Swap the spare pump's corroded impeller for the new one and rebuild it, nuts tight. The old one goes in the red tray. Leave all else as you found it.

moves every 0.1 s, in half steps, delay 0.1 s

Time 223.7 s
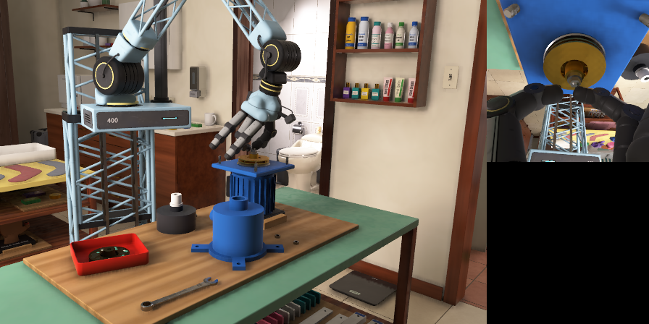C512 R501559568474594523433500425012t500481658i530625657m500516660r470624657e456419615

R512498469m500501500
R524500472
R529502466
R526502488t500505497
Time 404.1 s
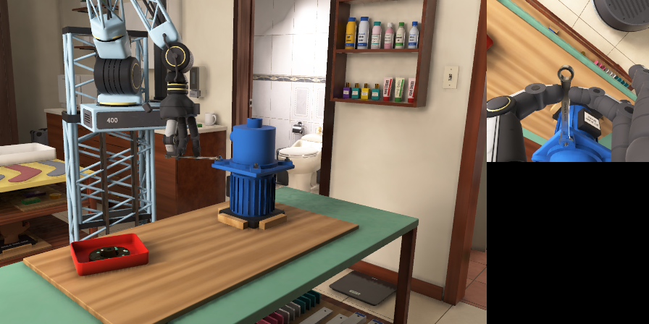C512 R450565570500599488522512597004t500483658i530595677m500511659r470595676e387401599

R514500542500536500500
R514500539502534499500
R516500538502532499500e522498509
R512500526500520500500
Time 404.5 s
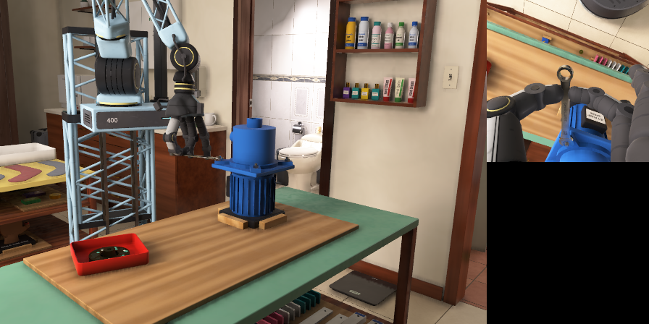C512 R452565577497599488547512588005t500482658i530595677m500510660r470595676e394399605

hold
hold
hold
R508500517502512499500
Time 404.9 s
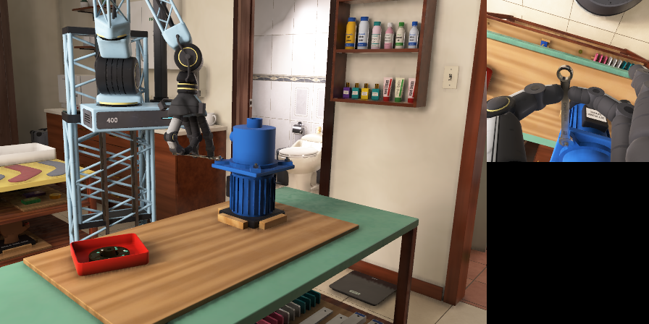C512 R453565579496599488552512585004t500482658i530595677m500510660r470595676e396399605

R515500526502522499500
R512500523500518500500
hold
Rt500508496m500496498
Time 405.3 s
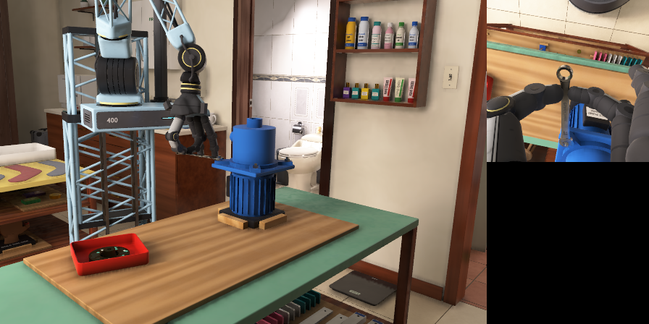C512 R455565582495599489560512579005t500482658i530595677m500510660r470595676e398399606

hold
R503500508500502500500
R508500511500508500500
R512500516500512500500t500506497i500503498m500500499r500503499
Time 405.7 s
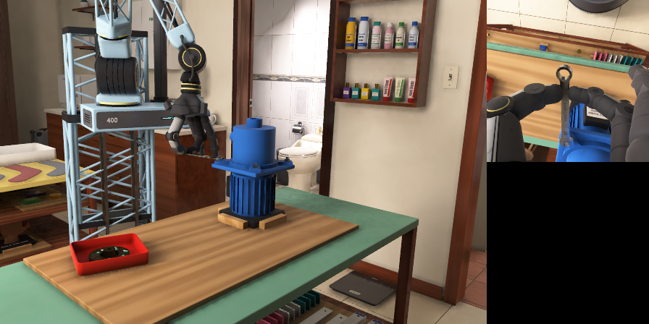C512 R455565582495599489561512578005t500482659i530595677m500510660r470595676e398399606

R512500516502510499500i500507496r500508497
Rt500505498i500510495m500498498r500510495
Ri500510495r500509495
Rt500508496i500507496r500506496
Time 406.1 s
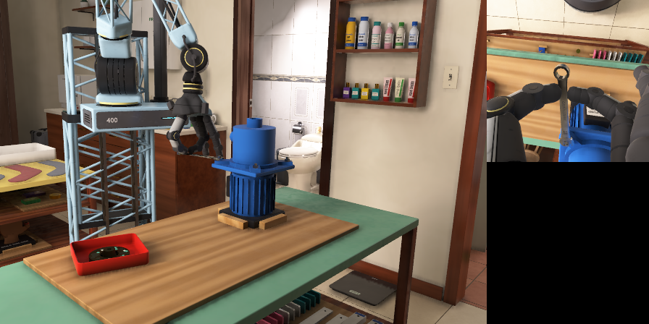C512 R456565583495599490566511575006t500479660i530602673m500509659r470602673e400399607

R501500504501498502500i500504497r500505497
R490500490501484502500i500503498
R482500479500470500500
R478500484500474500500
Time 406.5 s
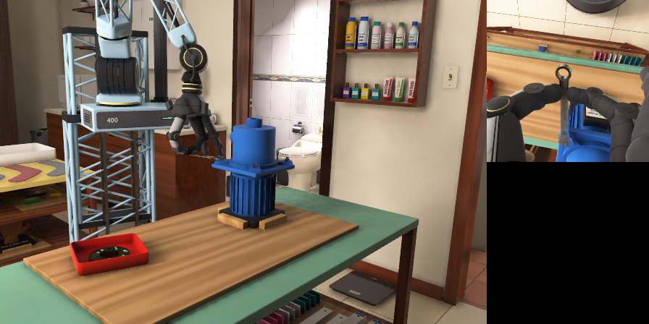C512 R455565582495599490560511579002t500482659i530608669m500508658r470608669e399399606

R481500494t500505497m500499500
R488500501i500499500m500498500
Rt500505497i500497502m500497500r500498501
Rt500506497i500495503m500496499r500495503
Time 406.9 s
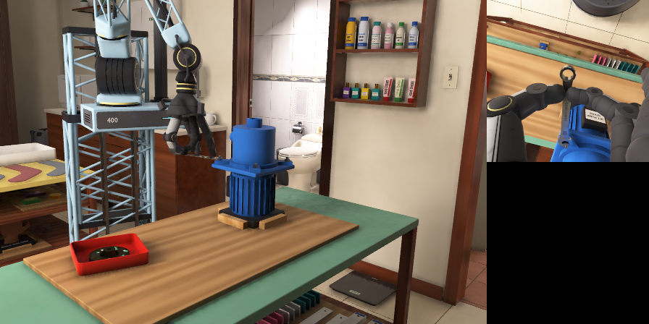C512 R452565581496599489553511584000t500484659i530608669m500507657r470608669e396398606

Ri500494504m500496499r500493504
Rt500506497i500493504m500495498r500492504
Ri500494503r500493504
Ri500495502r500494503
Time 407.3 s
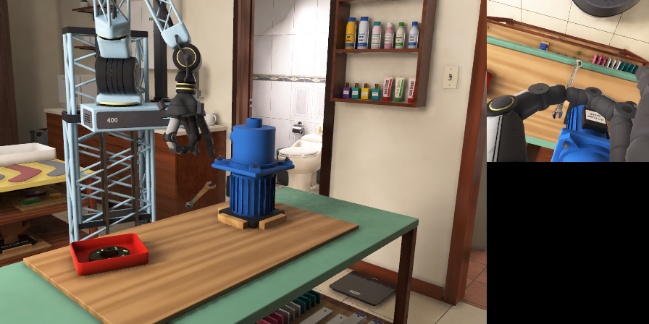C512 R452565581496599489553511584000t500487657i530602673m500506657r470601673e396398606

Ri500495502r500495502
Ri500496502
Rr500498501
R497498500500510500500t500502498i500503499m500498499r500504498
